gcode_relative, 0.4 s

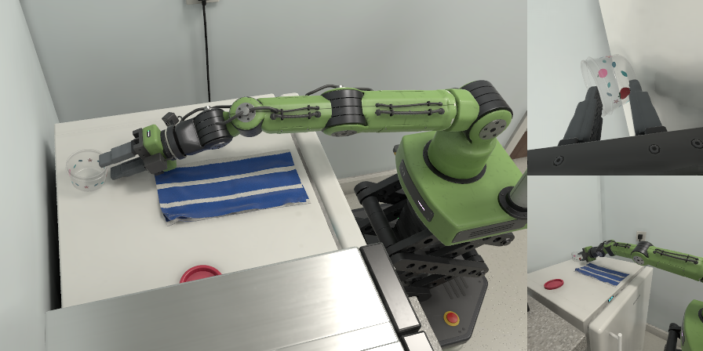R 804 -67 40, 93 -7 -36, -36 3 -93, 34. Camera 744 668 882, -22 -59 -78, -96 26 7

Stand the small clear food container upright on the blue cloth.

G91 G1 X-5.1 Y0.8 Z-0.9 A0.0 B1.8 C-0.1 S33.3
